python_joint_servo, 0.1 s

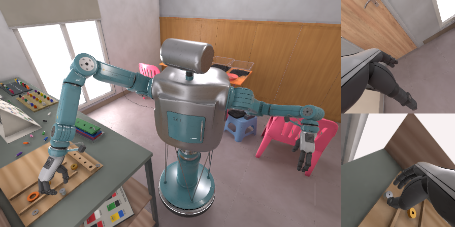R joints -33 144 3 96 82 -13 71, 600 -404 66, 0 0 -100, 98 -17 0, 35, tips 15 22 124, 24 72 125, 7 72 125. L joints -42 19 88 124 90 -88 -37, 145 540 50, 0 0 -100, -100 0 0, 96, tips 15 12 123, 21 -106 124, 4 -106 125. Torso joints 217. Base. Camera 837 151 676, -79 -27 -56, -31 95 -1
right.servo_j([-0.568, 2.521, 0.058, 1.671, 1.433, -0.232, 1.236])
right.gripper.move(0.035)
right.move_thumb(0.015, 0.022, 0.124)
right.move_index(0.024, 0.072, 0.125)
right.move_middle(0.007, 0.072, 0.125)
left.servo_j([-0.736, 0.323, 1.539, 2.166, 1.566, -1.528, -0.653])
left.gripper.move(0.096)
left.move_thumb(0.015, 0.012, 0.123)
left.move_index(0.021, -0.106, 0.124)
left.move_middle(0.004, -0.106, 0.125)
torso.move(0.217)
base.move(0.000, 0.000, 0.000)

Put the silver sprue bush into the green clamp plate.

right.servo_j([-0.569, 2.519, 0.059, 1.672, 1.421, -0.231, 1.245])
right.move_thumb(0.016, 0.022, 0.124)
